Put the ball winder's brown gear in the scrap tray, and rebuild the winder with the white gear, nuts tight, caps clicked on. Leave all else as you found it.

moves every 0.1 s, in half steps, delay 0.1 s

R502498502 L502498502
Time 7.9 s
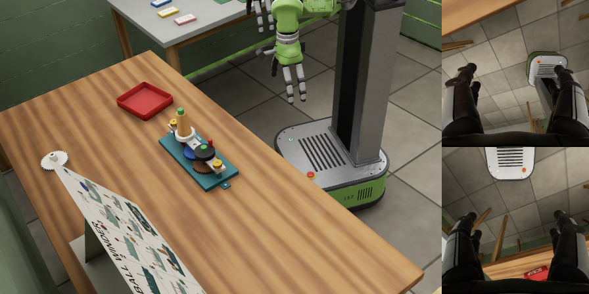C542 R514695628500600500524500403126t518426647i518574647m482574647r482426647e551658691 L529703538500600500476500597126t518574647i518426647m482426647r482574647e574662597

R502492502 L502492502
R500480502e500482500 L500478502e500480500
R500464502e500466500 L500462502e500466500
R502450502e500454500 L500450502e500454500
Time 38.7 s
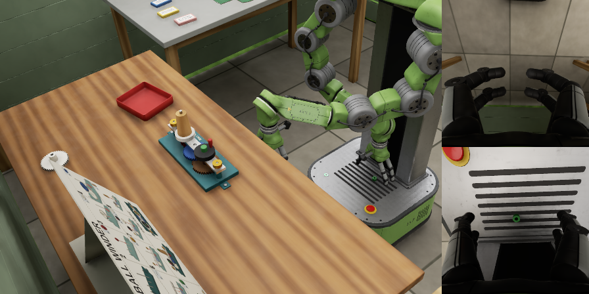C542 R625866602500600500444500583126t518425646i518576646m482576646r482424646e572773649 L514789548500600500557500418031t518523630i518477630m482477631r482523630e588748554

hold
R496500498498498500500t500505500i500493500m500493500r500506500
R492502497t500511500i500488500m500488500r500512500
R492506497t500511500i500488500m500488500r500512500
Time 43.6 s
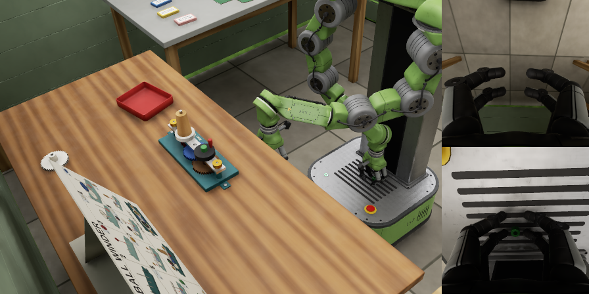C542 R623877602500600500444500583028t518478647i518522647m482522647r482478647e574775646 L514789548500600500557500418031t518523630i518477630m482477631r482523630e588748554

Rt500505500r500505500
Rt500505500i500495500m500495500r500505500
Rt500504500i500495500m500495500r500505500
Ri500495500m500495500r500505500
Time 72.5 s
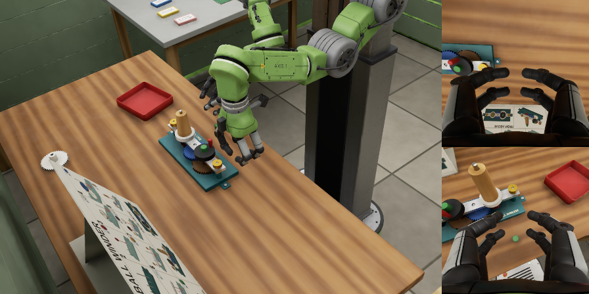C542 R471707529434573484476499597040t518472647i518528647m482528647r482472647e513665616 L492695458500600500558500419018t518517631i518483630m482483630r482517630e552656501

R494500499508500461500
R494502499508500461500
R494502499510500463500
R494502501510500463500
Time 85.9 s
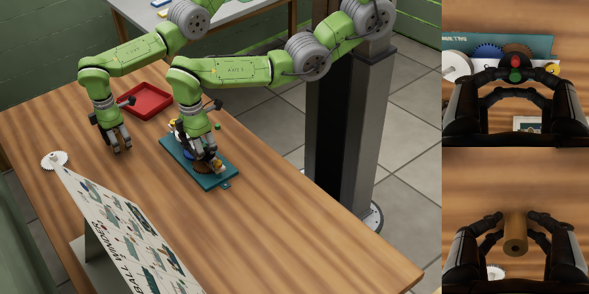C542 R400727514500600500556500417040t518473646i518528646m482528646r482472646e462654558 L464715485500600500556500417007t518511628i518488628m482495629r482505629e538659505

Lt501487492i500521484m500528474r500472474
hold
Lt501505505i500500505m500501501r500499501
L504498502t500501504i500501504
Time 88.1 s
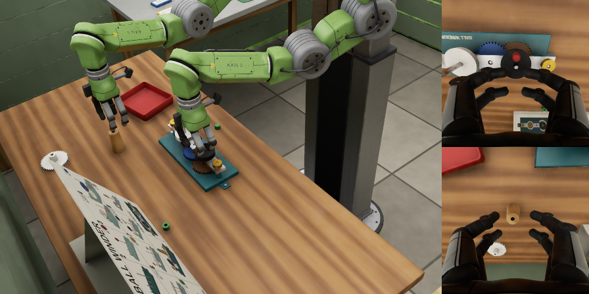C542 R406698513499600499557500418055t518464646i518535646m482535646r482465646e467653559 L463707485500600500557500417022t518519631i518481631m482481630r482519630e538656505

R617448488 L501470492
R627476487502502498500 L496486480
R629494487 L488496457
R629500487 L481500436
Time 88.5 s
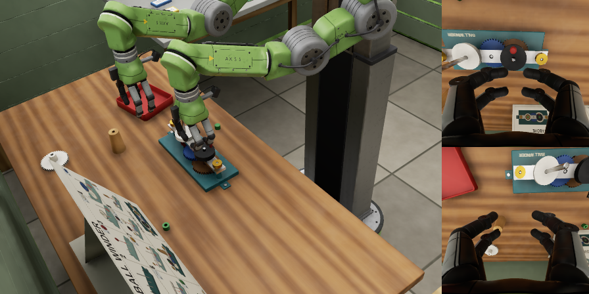C542 R430691511498600499556500417057t518463646i518536646m482537646r482463646e482656563 L462704480500600500557500418022t518519631i518481631m482481630r482519630e535654503

R617502488 L476500420
R603502489 L473500414
R574504492 L473498410
R542506496 L473498410
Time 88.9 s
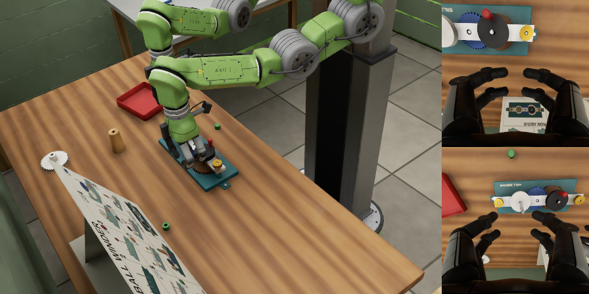C542 R450691509499600500556500417057t518463646i518536646m482537646r482463646e493657567 L457704463501600501556500417022t518519631i518481631m482481630r482519630e526650494

R518528500 L475498412
R506556501 L475498412
R502582502 L478506424
R500596502 L482518440
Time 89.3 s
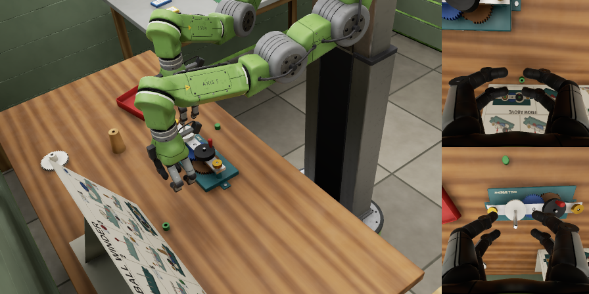C542 R452701508500600500556500417057t518463646i518536646m482537646r482463646e494664568 L451704446501600501557500418022t518519631i518481631m482481630r482519630e518645484

R502584502 L490544465
R502560504 L496570484
R502532504 L502566500
R502514504t500501500i500499500m500499500r500501500 L502536504
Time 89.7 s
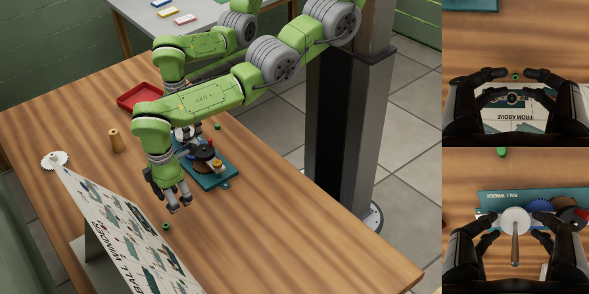C542 R453715509500600501556500417057t518463646i518536646m482537646r482463646e496671570 L450716440501600501557500418022t518519631i518481631m482481630r482519630e515646480

Rt500506500i500493500m500494500r500506500 L500510504
Rt500511500i500488500m500488500r500512500
Rt500511500i500488500m500488500r500512500 L502500502
Rt500502500i500497500m500497500r500503500e500460502
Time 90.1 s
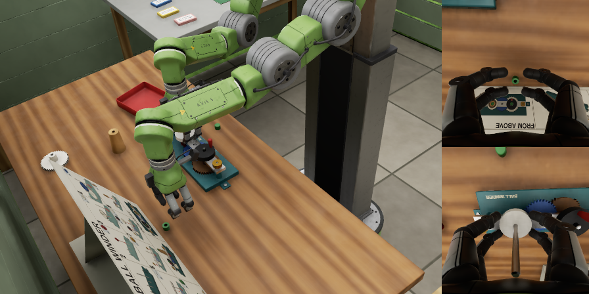C542 R453715509500600500556500417040t518472646i518528647m482529647r482471646e496671570 L450717441500600500556500417022t518519631i518481631m482481630r482519630e516646481

Rt500505499i500491498m500491498r500509498e500460502
Rt500510497i500483495m500483495r500516495
Rt500513496i500480493m500480494r500520494e500460502
Re500460502
Ri500482494
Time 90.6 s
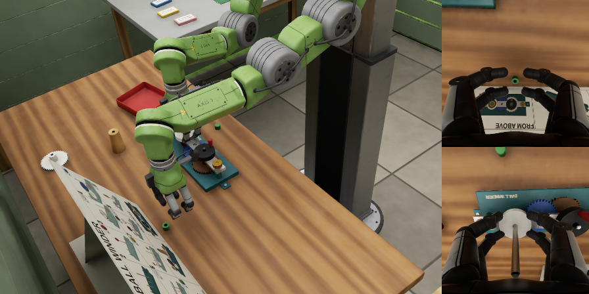C542 R453715509500600500556500417037t519473646i518526646m482527646r482472646e496671570 L450717441500600500557500418022t518519631i518481631m482481630r482519630e516647481

Rm500482495
hold
Lt500504503i500496504m500497504r500504504
Lt500517512i500483513m500483513r500517513
Lt500534516i500463517m500463517r500538517
Lt500544512i500453512m500452512r500548512
Lt500537504i500466504m500465504r500535504
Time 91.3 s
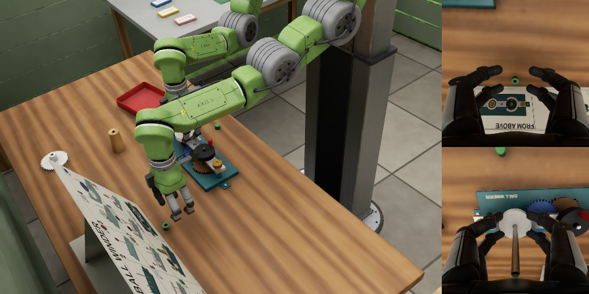C542 R453715509500600500556500417037t519473646i518526646m482527646r482472646e496671570 L450717441500600500557500418055t518536643i518465643m482465643r482535643e516647481

Lt500523499i500478498m500478498r500521498
Li500491498
hold
Lt500498500i500500499m500501500r500499500
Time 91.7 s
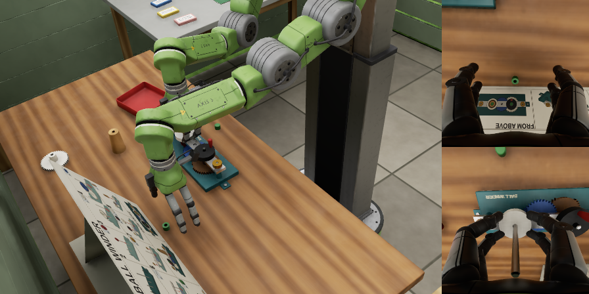C542 R453715509500600500556500417037t519473646i518526646m482527646r482472646e496671570 L450717441500600500557500418126t518573647i518428647m482427647r482572647e516647481

R502486502 L500500502t500489500i500507500m500507500r500493500
R502470502 Lt500487500i500512500m500512500r500488500
R500438500 L498502500t500489500i500512500m500511500r500489500
R500408500 L496506498t500493500i500511500m500511500r500489500
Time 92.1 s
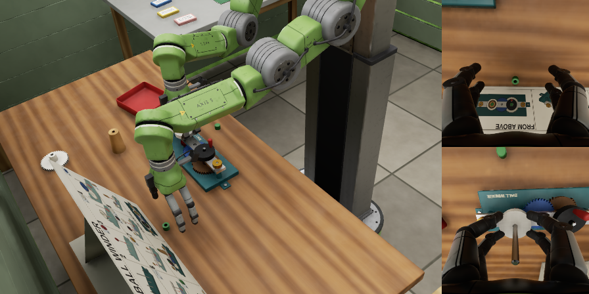C542 R453709509500600500556500417037t519473646i518526646m482527646r482472646e495669569 L449718440500600500557500417107t518561647i518438647m482437647r482562647e515646481

R500394500 L496508496t500495500i500511500m500511500r500489500
R500398502 L496510496t500496500i500511500m500511500r500489500
R491424507502496500500 L494508497t500495500i500511500m500511500r500489500
R475454515502490500500e490432503 L494508497t500494500i500511500m500511500r500489500e491496495
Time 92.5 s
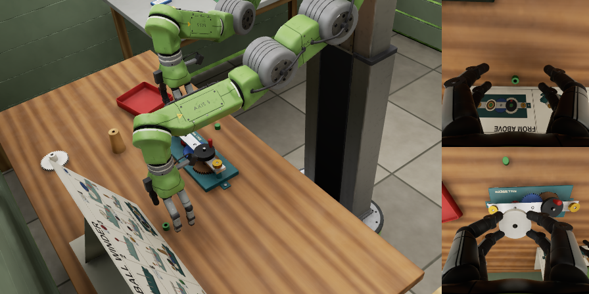C542 R452690509499600500557500418037t519473646i518526646m482527646r482472646e494656568 L448720439500600500557500418089t518555647i518450647m482450647r482549647e513645479

R447482528500478498500e492464503 L494508497t500492500i500512500m500511500r500489500e489490491
R416492539500468500500 L494508497t500492500i500512500m500512500r500489500
R394498547500460500500 L496506498t500491500i500512500m500512500r500488500
R387498552500458500500 L498502500t500491500i500512500m500512500r500488500
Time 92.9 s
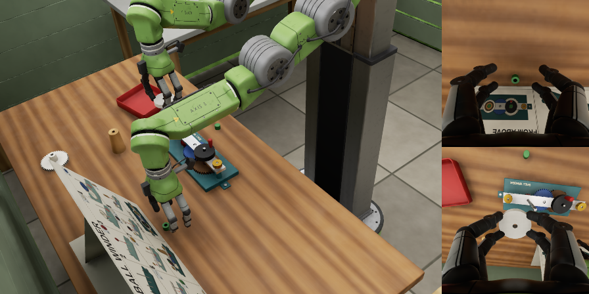C542 R436688515500600500573500431037t519473646i518526646m482527646r482472646e487649568 L446722438500600500557500418065t518545647i518464647m482463647r482536647e511643478

R387498554500456502500 Lt500492500i500512500m500512500r500488500
R387496554500456502500 Lt500490500i500511500m500512500r500488500
R391498553500456502500 L504498502t500488500i500506500m500506500r500494500
R395498551498460502500 Lt500487500i500505500m500505500r500495500
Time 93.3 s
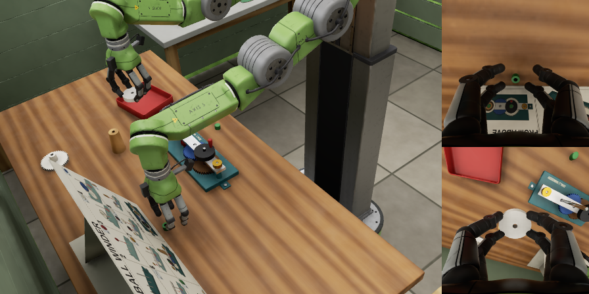C542 R413688526501600500590499457037t519473646i518526646m482527646r482472646e474644568 L446722438500600500557500418040t518533647i518477647m482476647r482523647e511643478

R416512541498468502500 Lt500493499r500497499
R442530526500478504500 Lt500496499i500509498m500509498r500491498
R473564513500488504500 Lt500496500i500501500m500501500r500499500
R492592505e500524504 Lt500496499i500504498m500505498r500496499e496498496
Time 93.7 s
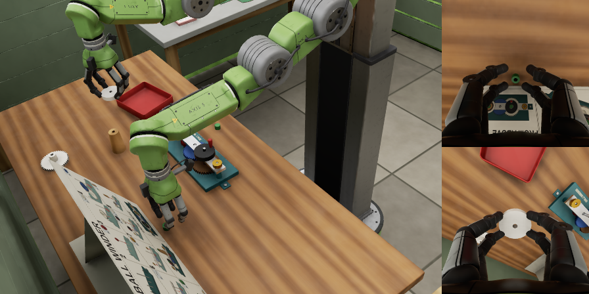C542 R400692532501600500596499472037t519473646i518526646m482527646r482472646e467642569 L446723438500600500557500418027t518525646i518482646m482481646r482518646e511643478

R504614502 Lt500497500i500496501m500497501r500504501
R506622499
R504616500 Lr500503501
R504598500
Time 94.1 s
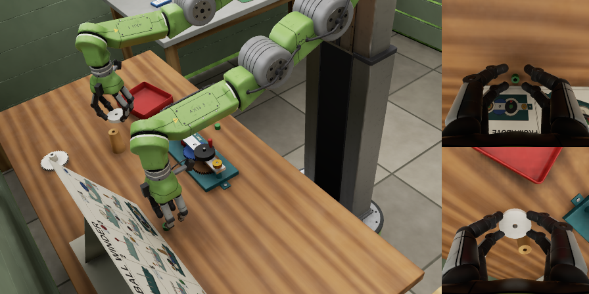C542 R399718532501600501596499473037t519473646i518526646m482527646r482472646e467651569 L446722438500600500557500417026t518522646i518479647m482480647r482521647e511644478

R502568500 Lm500499500
R504542500
R504518500
R506506499t500511497i500484495m500484495r500517495
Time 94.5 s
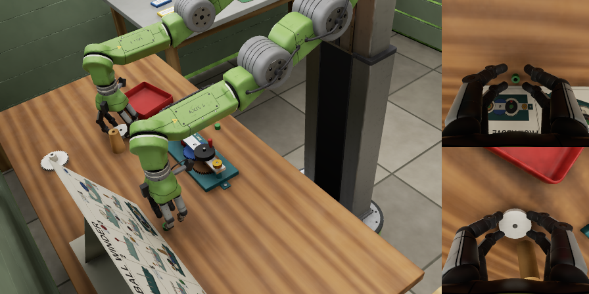C542 R399729532500600500596500473037t519473646i518526646m482527646r482472646e466653569 L446723438500600500556500417027t518522646i518479647m482479647r482521647e511644478

Rt500505499i500493498m500493498r500508498
R502498502500498500500t500499500i500501500m500500501r500500501
R502498502m500501500r500499500
R502500502500500500500t500498500i500501500m500501500r500498500
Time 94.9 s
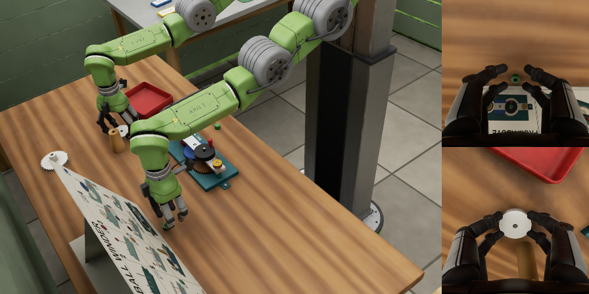C542 R399729532500600500597500474041t519471646i518528646m482529647r482470647e467654569 L446723438500600500557500418027t518522646i518479647m482479647r482521647e511644478

Rt500498500i500501500m500502500r500498500
Rt500496500i500503500m500504500r500496500
Rt500493500i500509500m500508500r500493500
Ri500510500m500509500r500492500
Ri500510500m500508500r500492500
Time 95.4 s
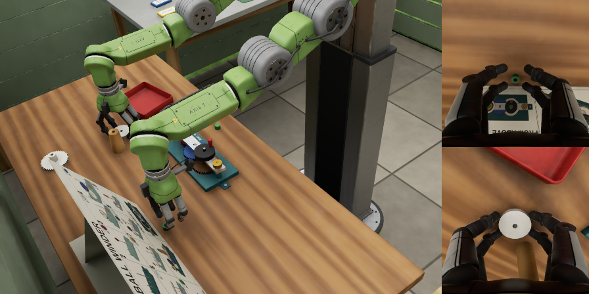C542 R399729532500600500596500474054t519465646i518534646m482535646r482465646e467654569 L446722438500600500557500418027t518522646i518479647m482479647r482521647e511644478

Ri500507500m500506500r500494500
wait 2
Ri500501500m500501500
Ri500500501r500500501 L504496502
Ri500499501m500499501r500501501
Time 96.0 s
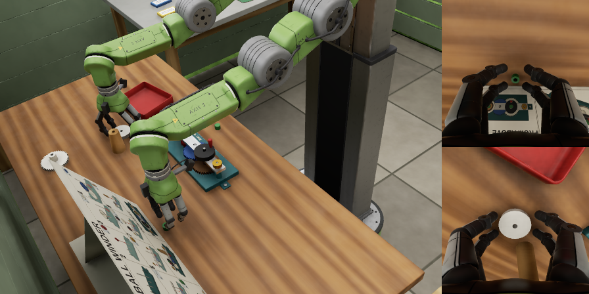C542 R399729532500600500596500474061t519463646i518541646m482540646r482460646e467654569 L446722438500600500557500417027t518522646i518479647m482479647r482521647e511644478

Ri500498501m500498501
Ri500497500m500497500r500502500
Ri500497500
Ri500496500m500497500r500503500 L502500502
Ri500496500m500499500r500503500 L502504502
Rr500503500 L504512502
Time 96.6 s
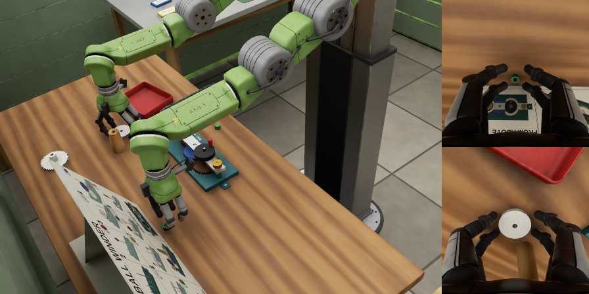C542 R400729532500600500596500473060t519463646i518539647m482537647r482461647e467654569 L446722438500600500557500418027t518522646i518479647m482479647r482521647e511644478

Ri500496500r500503500 L504522502
L502528502
L502520502
L502508502t500496500i500505500m500505500r500495500
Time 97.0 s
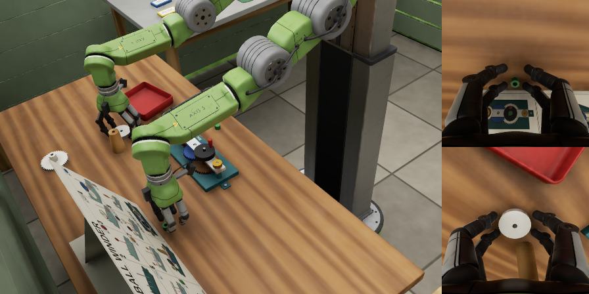C542 R400729532500600500596500473057t519463646i518536647m482537647r482463647e467654569 L446728438500600500557500418027t518522646i518479647m482479647r482521647e510643477

Lt500495500i500506500m500506500r500494500
Lr500494500
Ri500498499 Lt500495500i500506500m500506500r500494500
Lt500495500
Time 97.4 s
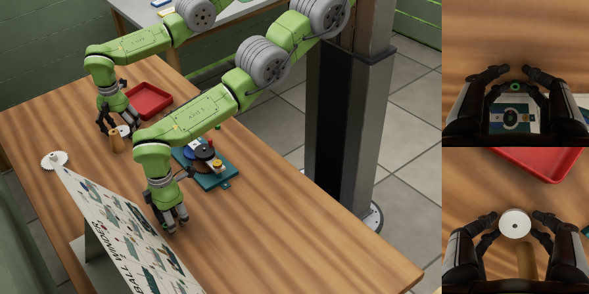C542 R400729532500600500596500473057t519463646i518536647m482537647r482463647e467654569 L446728438500600500556500417017t518517646i518484647m482484647r482516647e510643477

Lt500499500i500503499m500503499r500497499
Ri500501500 Lt500498498i500506497m500508496r500492496
Ri500502501 Lt500496498i500508496m500511495r500489495
Li500507497
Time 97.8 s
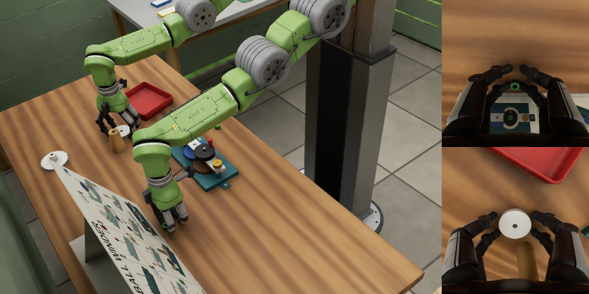C542 R399729532500600500596500474055t519463646i518535646m482537647r482464647e467654569 L446728438500600500557500417007t518513645i518490645m482485647r482514647e510643477

hold
Ri500501500r500500499
hold
Rr500499500 L504496502
Ri500502500r500500501 L504488502
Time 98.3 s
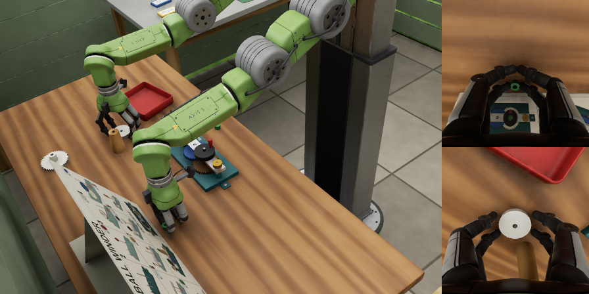C542 R399729532500600500596500474056t519463646i518535646m482537647r482464646e467654569 L446728438500600500556500417000t518510645i518495643m482486646r482514647e510643477

L504480504
L506472503500498500500
L511470505500490500500
Ri500499500 L521478510500470500500
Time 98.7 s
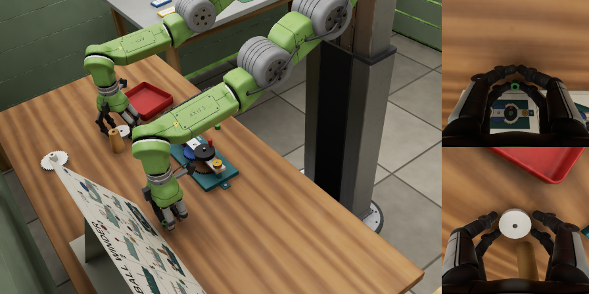C542 R399729532500600500596500474058t519463646i518537646m482537647r482464647e467654569 L447724438500600500558500418000t518510645i518495643m482486646r482514647e512645478

L536490514500448500500
L550498521502424500500
L559500522502406500500
L561500522502398500500
